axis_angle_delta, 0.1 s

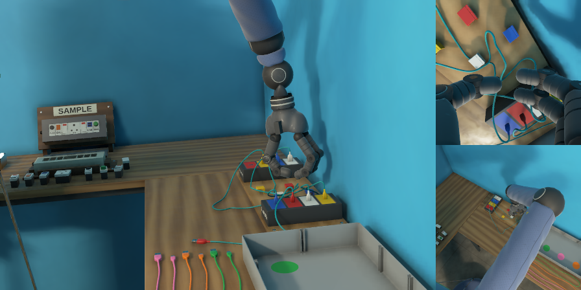R 869 -131 83, 10 -10 -99, 66 -74 14, 17, tips 0 -21 159, 15 19 160, -15 19 160. Base. Camera 339 -1481 537, 23 94 -24, 97 -25 -6

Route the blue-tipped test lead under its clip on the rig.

position: 0.7 0.9 -1.8; rotation: -0.65 -0.60 0.46 8.5; gripper: 1.6; thumb: 0.0 0.1 0.0; index: 0.0 0.0 0.0; middle: 0.0 0.0 0.0
